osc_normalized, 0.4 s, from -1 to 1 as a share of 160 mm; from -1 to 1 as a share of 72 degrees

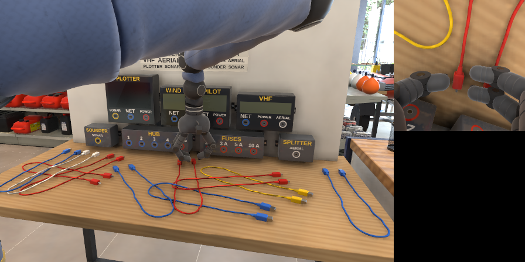R 840 -263 22, 9 4 -100, -42 91 0, 25, tips 0 -24 159, 15 23 160, -15 23 160. Base. Camera -103 -538 413, 93 26 -28, 27 -96 0

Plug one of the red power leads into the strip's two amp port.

[0.020, -0.075, -0.046, 0.000, 0.000, 0.000, 0.68, 0.000, 0.000, 0.000, 0.000, 0.000, 0.000, 0.000, 0.000, 0.000, 0.000, 0.000, 0.000]
